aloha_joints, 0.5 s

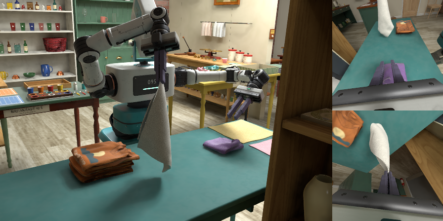R joints 133 26 -93 79 -96 107 -82, 559 -224 1153, 54 -34 -77, 74 63 24, 3. L joints 92 69 -83 93 -42 69 -63, 493 213 937, 13 -81 -58, -99 -16 0, 24. Torso joints 211. Base. Camera 1396 -782 1350, -79 55 -29, 57 82 2
[1.597, 1.201, -1.446, 1.615, -0.731, 1.209, -1.092, 0.19, 2.315, 0.461, -1.628, 1.374, -1.680, 1.866, -1.426, 0.02, 0.211, 0.000, 0.000, 0.000]

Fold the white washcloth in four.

[1.601, 1.198, -1.445, 1.616, -0.733, 1.210, -1.086, 0.19, 2.488, 0.099, -1.907, 1.163, -1.364, 1.894, -1.486, 0.00, 0.210, 0.000, 0.000, 0.000]
